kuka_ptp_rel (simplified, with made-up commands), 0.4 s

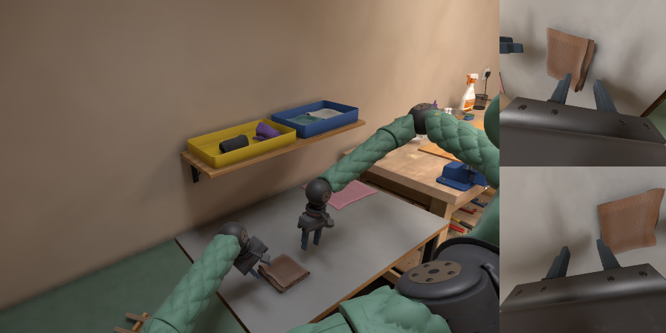R joints 95 33 -112 118 85 -61 84, 630 -7 75, 0 16 -99, -2 99 16, 51. L joints 58 62 -70 121 89 -66 55, 633 209 82, 1 -48 -88, -2 88 -48, 43. Torso joints 652. Camera -49 678 856, 75 -50 -43, -57 -82 -6

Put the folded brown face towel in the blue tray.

R: PTP_REL {A1 -2.72, A2 -6.71, A3 0.84, A4 -4.06, A5 -1.61, A6 1.38, A7 3.00}
L: PTP_REL {A1 -0.05, A2 -0.09, A3 -0.14, A4 0.03, A5 -0.42, A6 -0.03, A7 0.17}
SET_torso({t1 2.6})
